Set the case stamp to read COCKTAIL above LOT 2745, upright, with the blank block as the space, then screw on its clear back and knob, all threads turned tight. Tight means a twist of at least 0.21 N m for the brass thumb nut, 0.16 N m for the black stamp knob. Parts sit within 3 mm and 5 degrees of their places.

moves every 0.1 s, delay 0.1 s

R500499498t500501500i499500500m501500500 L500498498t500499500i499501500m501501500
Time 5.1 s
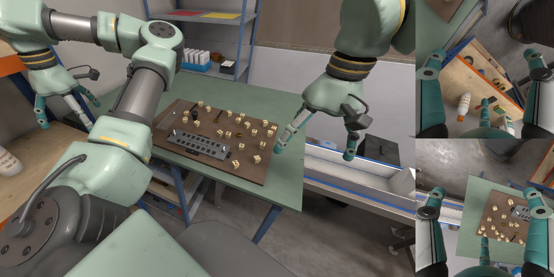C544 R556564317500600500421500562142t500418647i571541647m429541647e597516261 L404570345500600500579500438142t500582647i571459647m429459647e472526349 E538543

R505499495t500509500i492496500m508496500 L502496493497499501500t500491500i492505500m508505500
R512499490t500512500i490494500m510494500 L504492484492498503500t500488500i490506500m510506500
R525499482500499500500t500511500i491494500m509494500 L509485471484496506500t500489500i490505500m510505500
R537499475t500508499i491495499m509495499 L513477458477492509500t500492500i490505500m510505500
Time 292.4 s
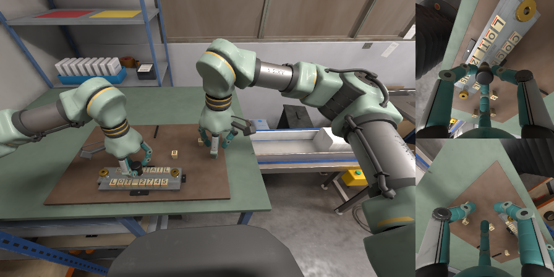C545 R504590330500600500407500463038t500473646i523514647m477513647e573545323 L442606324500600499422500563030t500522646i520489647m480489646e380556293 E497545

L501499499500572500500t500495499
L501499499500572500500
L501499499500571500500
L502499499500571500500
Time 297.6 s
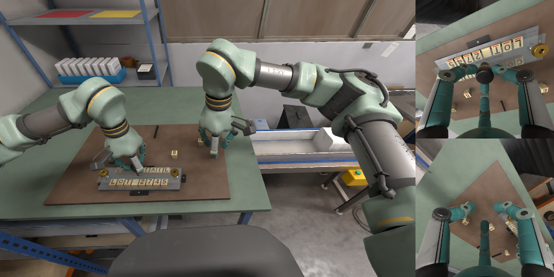C545 R504590330500600500407500463038t500473646i523514647m477513647e573545323 L442606324500600500404500471031t500523647i520489647m480488646e381562293 E497545

Lt500499500i498501499m500501500
Lt500496498i494503497m504503498
Li494503498m503502498
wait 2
L501498499501513500500
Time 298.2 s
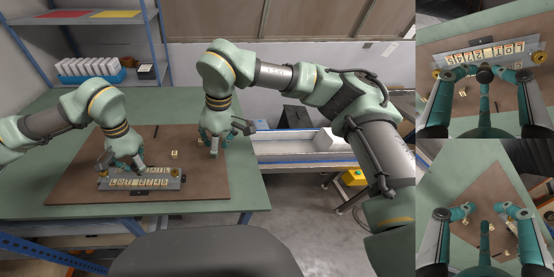C545 R504590330500600500407500463038t500473646i523514647m477513647e573545323 L442606324500600500405500467030t500523647i520489647m480488646e381563293 E497545

L501498499501527500500m503502499
L501498499500545500500
L501499499500558501500
L501498499500566501500
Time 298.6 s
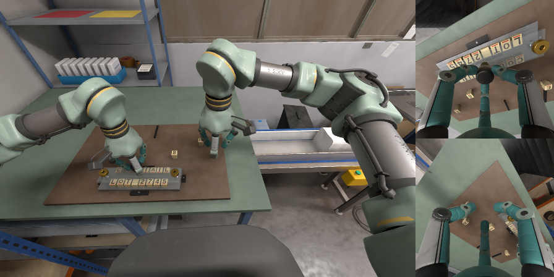C545 R504590330500600500407500463038t500473646i523514647m477513647e573545323 L442606324500600500400500502030t500523647i519488647m480489646e380559293 E497545

L502498499500570500500i496505498m505501498
L502499499500570500500m505502498
L501499499500570500500t500495498
L501499499500570500500i495504498
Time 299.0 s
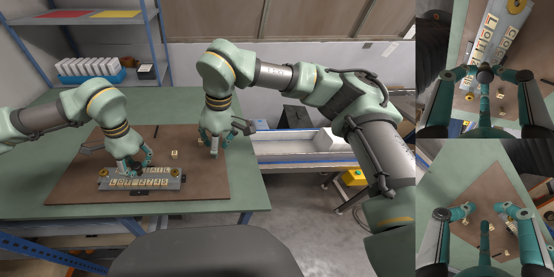C545 R504590330500600500407500463038t500473646i523514647m477513647e573545323 L442606324500600500433500575030t500523647i520489647m480489646e380553292 E497545

L501498499500571500500
L501498499500571500500
L501498499500570500500
L501499499500570500500
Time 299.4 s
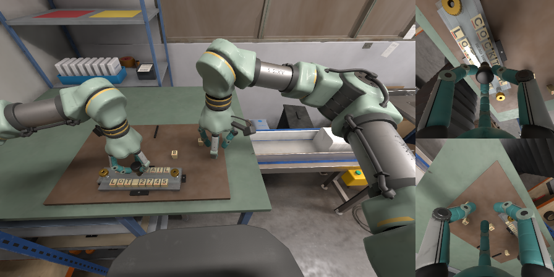C545 R504590330500600500407500463038t500473646i523514647m477513647e573545323 L442606324500600500521500598029t500523646i519489647m480489646e380547292 E497545

L501499499501570500500
L501498499501570500500
L501498498500570500500
L501499499500571500500
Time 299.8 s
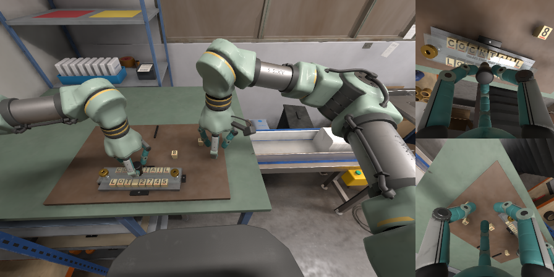C545 R504590330500600500407500463038t500473646i523514647m477513647e573545323 L442606324500600500581500559029t500523646i519488647m480489646e380543292 E497545

L501499499500571500500i496506498
L501499499500571500500
L501498499500570500500
L501498499500570501500
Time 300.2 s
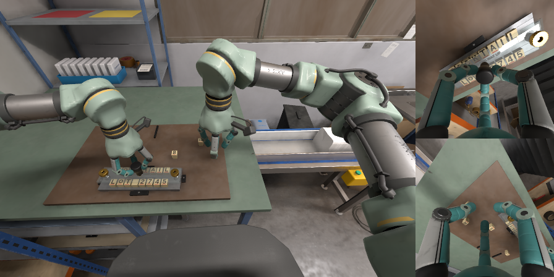C545 R504590330500600500407500463038t500473646i523514647m477513647e573545323 L442606324500600500595500468029t500523646i520489647m480489646e380538291 E497545

L501499499500570500500
L501499499500570500500
L501499499500570500500
L501498499500571500500m505501499
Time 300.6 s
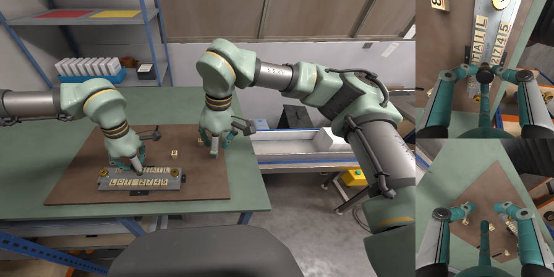C545 R504590330500600500407500463038t500473646i523514647m477513647e573545323 L442606324500600500550500413029t500523646i519489647m480489646e381534291 E497545

L501499499500569500500
L501498499500560501500
L501499499500547501500t500497499i497504499m504501499
L502499499500528500500t500499500i499501500m501500500
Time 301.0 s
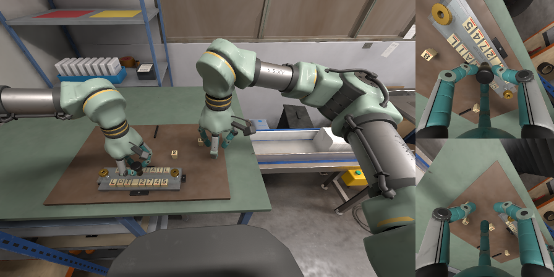C545 R504590330500600500407500463038t500473646i523514647m477513647e573545323 L442606324500600500475500403030t500523646i520489647m481488646e382531291 E497545

L501499499500510500500t500501500i500499500m499500500
L501499499500491500500t500502500i502499500m498499500
L501498499500475500500t500503500i503498500m497498500
L501498499500457500500t500503500i503498500
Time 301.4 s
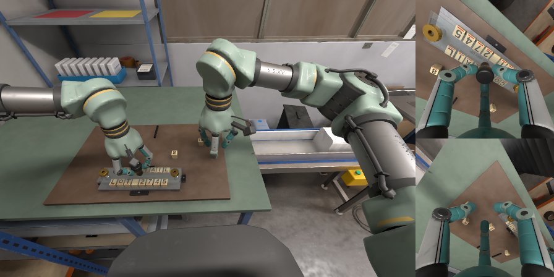C545 R504590330500600500407500463038t500473646i523514647m477513647e573545323 L442606324500600500470500405034t500525647i521488647m478488647e382531291 E497545

L501498498500443500500i503498500
L501499498500434500500m499499500
L501499498500431500500
L501499499501429500500m499500500
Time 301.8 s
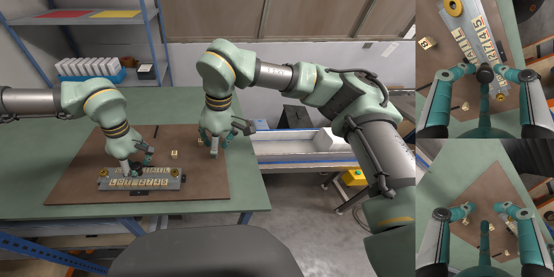C545 R504590330500600500407500463038t500473646i523514647m477513647e573545323 L442606324500600500540500409039t500527647i524486647m477486647e381535291 E497545

L501499499500429500500m499500500
L501499499500429500500
L501499499500429500500
L501498499501430500500
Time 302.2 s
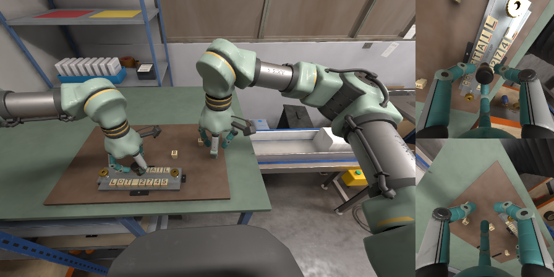C545 R504590330500600500407500463038t500473646i523514647m477513647e573545323 L442606324500600500595500470040t500527647i524486647m476486647e380539292 E497545

L501498498500430500500
L500498498500430500500
L500499499500429500500
L501499499500429500500
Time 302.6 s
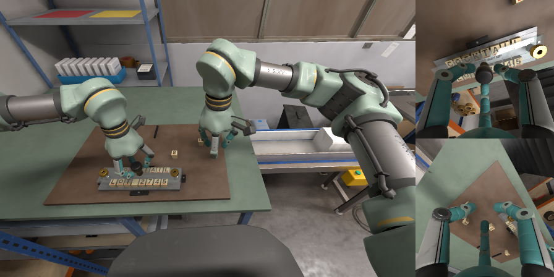C545 R504590330500600500407500463038t500473646i523514647m477513647e573545323 L442606324500600500591500541040t500527647i524486647m476486647e380543292 E497545

L501499499500429500500
L501499499500429500500
L501499499500429500500
L501499499500430500500
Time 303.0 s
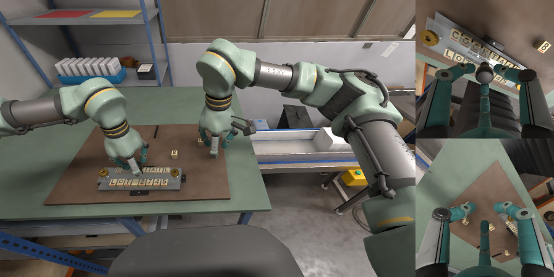C545 R504590330500600500407500463038t500473646i523514647m477513647e573545323 L442606324500600500519500598040t500527647i524486647m476486647e379548292 E497545

L501499499500430500500
L501499499500430500500
L501499499500429501500
L501498499500429501500
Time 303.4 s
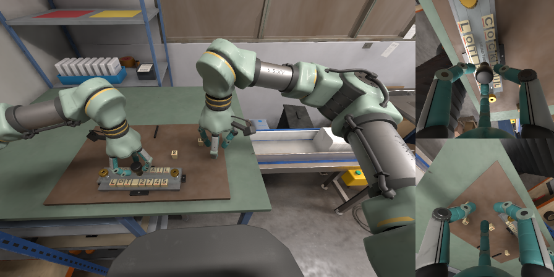C545 R504590330500600500407500463038t500473646i523514647m477513647e573545323 L442606324500600500440500580040t500527647i524486647m476486647e380554292 E497545

L501499498500429500500
L501499498500430500500
L501499498500431500500t500496500i496503500m504502500
L501498499500440500500t500495500i495503500m505503500
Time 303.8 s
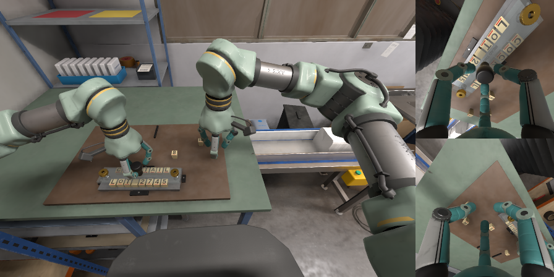C545 R504590330500600500407500463038t500473646i523514647m477513647e573545323 L442606324500600500400500508038t500527647i524486647m476487647e380560293 E497545

L501499499500452500500t500495500i495503500
L501499499500471500500t500495500i494503500m505503500
L501499499500486500500t500500499i497501500m501500500
Lt500496498i494502497m505503497
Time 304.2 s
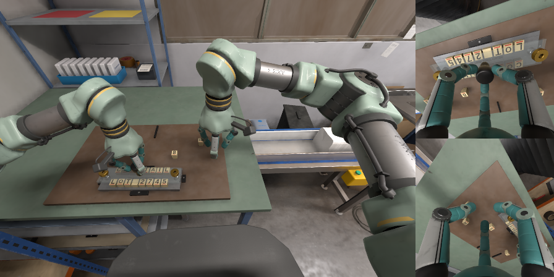C545 R504590330500600500407500463038t500473646i523514647m477513647e573545323 L442606324500600500406500466030t500523647i520489648m480488647e381563293 E497545

Lt500495497i493503496m506504496
Lt500495498i495502497m505504497
Lt500496499m505504498
hold
Li494502498
L501498500
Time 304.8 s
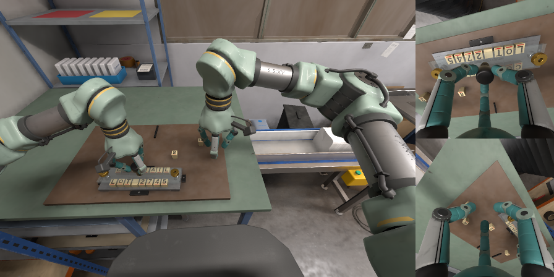C545 R504590330500600500407500463038t500473646i523514647m477513647e573545323 L442606324500600500406500465030t500523647i520490647m480488646e381563293 E497545

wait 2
L501498500501513500500t500495499i493502498m505504498
L501498500501527500500
L501498500500546500500t500495498
L501499500500559501500i494504497
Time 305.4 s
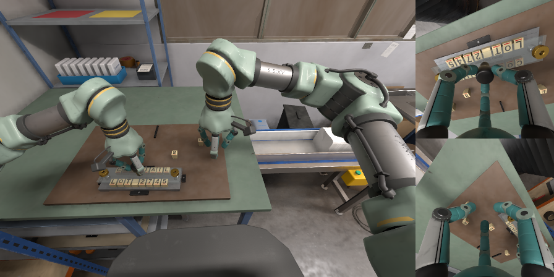C545 R504590330500600500407500463038t500473646i523514647m477513647e573545323 L442606324500600500400500490029t500523647i519488647m480490646e381561293 E497545

L501498500500568501500
L501498499500570500500
L501498499500571500500
L501498499500571500500
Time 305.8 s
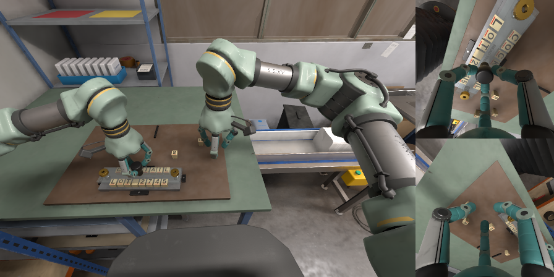C545 R504590330500600500407500463038t500473646i523514647m477513647e573545323 L442606324500600500432500573029t500522646i519488647m480490646e380555293 E497545

L501498499500571500500
L501498499500571500500
L501498500500571500500i495506497m506502498
L501498500500571500500
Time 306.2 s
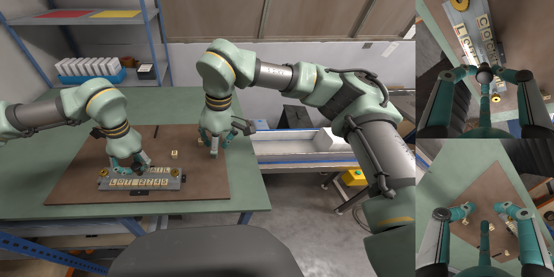C545 R504590330500600500407500463038t500473646i523514647m477513647e573545323 L442606324500600500510500600029t500522646i519488647m480489647e380549292 E497545

L501498499500571500500
L501498499501571500500
L501498500501571500500
L501498500500571500500
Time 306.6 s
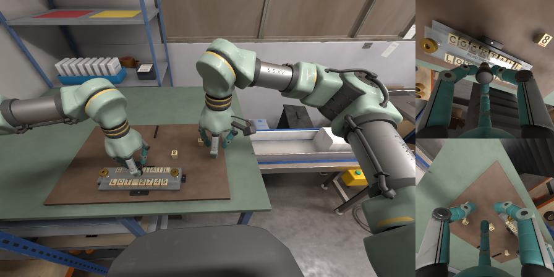C545 R504590330500600500407500463038t500473646i523514647m477513647e573545323 L442606324500600500581500559029t500522646i519488647m480489647e380544292 E497545

L501498500500571501500
L501498500500571501500m507501498
L501499500500571500500
L501498500500571500500
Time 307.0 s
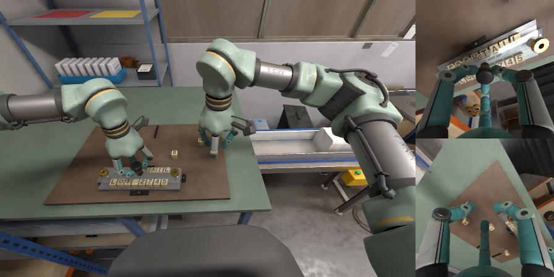C545 R504590330500600500407500463038t500473646i523514647m477513647e573545323 L442607324500600500599500489029t500522646i519489646m480489647e380539292 E497545

L501498500500571500500
L501499499500571500500
L502499500500571500500
L502499500500571500500
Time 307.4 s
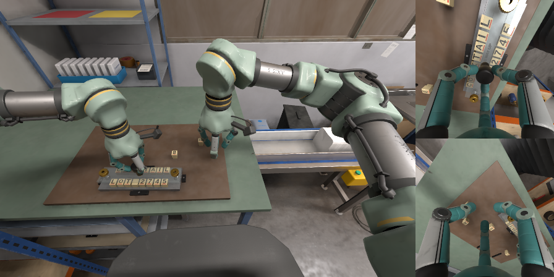C545 R504590330500600500407500463038t500473646i523514647m477513647e573545323 L442607324500600500557500418029t500523646i519489646m480489647e381535292 E497545

L502498500500571500500
L502498499500570500500
L502498499500561500500
L502499499500548500500t500496499i497503499m506500498
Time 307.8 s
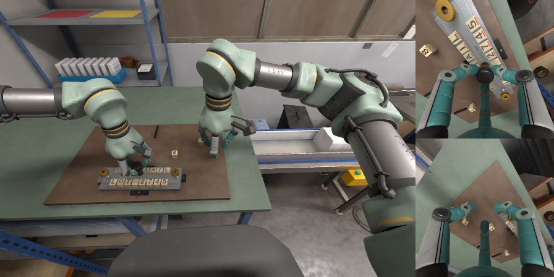C545 R504590330500600500407500463038t500473646i523514647m477513647e573545323 L442607324500600500473500404029t500523647i520490646m480489647e382532291 E497545

L502498499500528500500t500499500i499501500m502500500
L501498499501510500500t500501500i500499500m499500500
L501499499500491500500t500502500i502499500m498499500
L501499499500475500500t500503500i503498500m497498500
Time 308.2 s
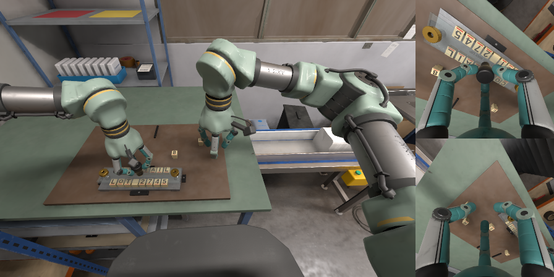C545 R504590330500600500407500463038t500473646i523514647m477513647e573545323 L442606324500600500463500407033t500525647i521489647m479489647e382531291 E497545

L501499499500457500500t500503500i503498500m497498500
L501498499500443500500m497498500
L501499498500434500500
L501499498500431500500i501499500
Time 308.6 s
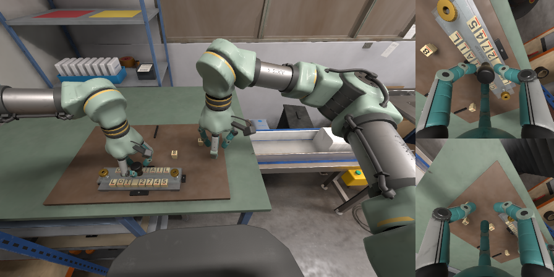C545 R504590330500600500407500463038t500473646i523514647m477513647e573545323 L442606324500600500529500404039t500528647i523487647m476487647e381534291 E497545

L501499499500430500500
L501499499500429500500
L500498499500429500500
L501499499500429500500
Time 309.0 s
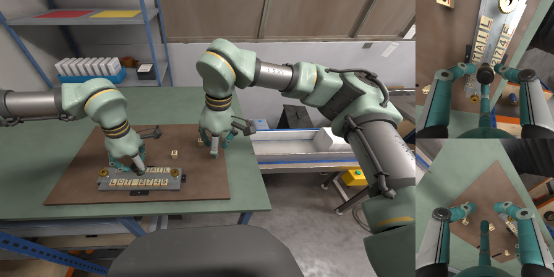C545 R504590330500600500407500463038t500473646i523514647m477513647e573545323 L442606324500600500586500448040t500528647i524486647m475486647e381538292 E497545

L501498499501430500500
L501499499500430500500
L501498499501430500500
L501499499500429500500
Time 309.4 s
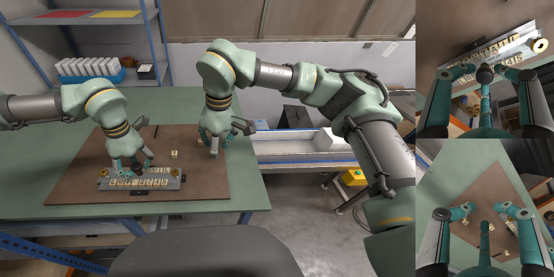C545 R504590330500600500407500463038t500473646i523514647m477513647e573545323 L442606325500600500592500539040t500528647i524486647m475486647e380542292 E497545

L501499498500429500500
L501499498500429500500
L500499499500430500500
L501499499501430500500
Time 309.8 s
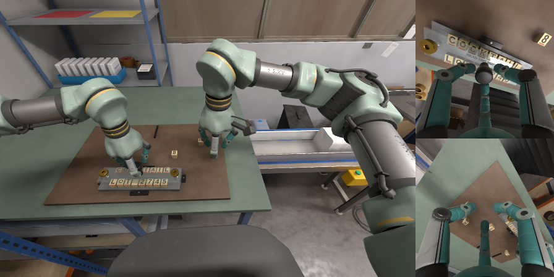C545 R504590330500600500407500463038t500473646i523514647m477513647e573545323 L442606324500600500532500595040t500528647i524486647m475486647e380547292 E497545

L501499499501429500500
L501499499500429500500
L501499499500429500500
L501498499500430500500
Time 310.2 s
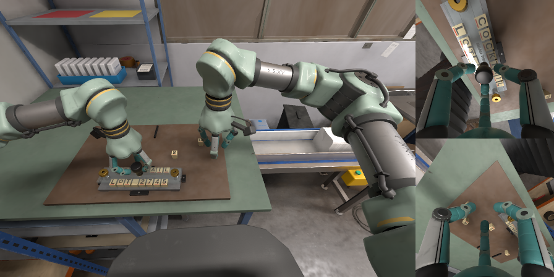C545 R504590330500600500407500463038t500473646i523514647m477513647e573545323 L442607325500600500460500592040t500528647i524486647m475486647e380552292 E497545

L501498499500430500500
L501499499500430500500
L501499499500430500500
L501499499501431500500t500495500i496502500m505502500
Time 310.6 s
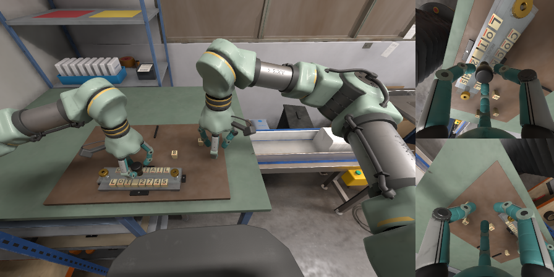C545 R504590330500600500407500463038t500473646i523514647m477513647e573545323 L442606325500600500402500521040t500528647i524486647m475486647e380558293 E497545

L501498499501440500500t500494500i495503500
L501499498500452500500t500494500m505503500
L501499498500471500500t500499500i499500500m505503500
L501499499500486500500t500499499m505503499
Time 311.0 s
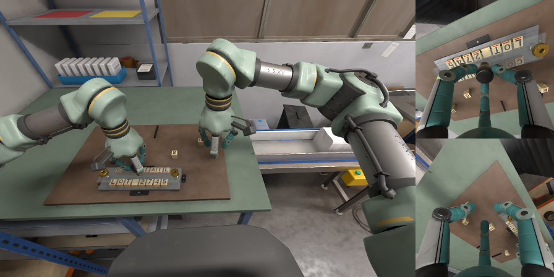C545 R504590330500600500407500463038t500473646i523514647m477513647e573545323 L442606324500600500404500471031t500523648i521489647m480489647e381562293 E497545

Lt500497499i497501499m502501499
L501499499500499500500t500493497i493504497m505503497
Lt500494498m504503498
L501498499500502500500i494503498
L502498499500513500500
